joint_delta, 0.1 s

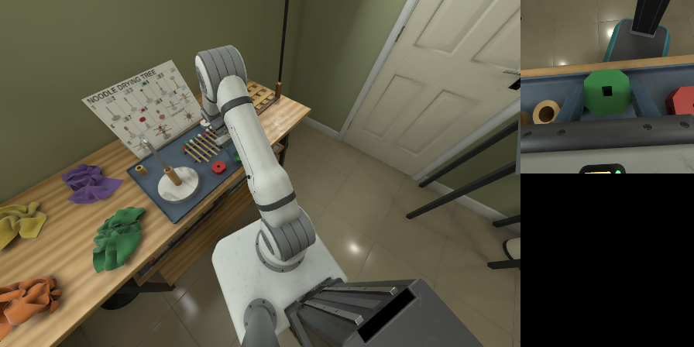R joints 0 47 95 -14 78 -13, 496 -48 30, -63 -23 -74, -35 94 0, 58. Torso joints 505. Base. Camera -14 117 673, 48 -26 -84, -47 -88 0

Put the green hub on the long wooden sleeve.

R493467498530537525490 B500500500
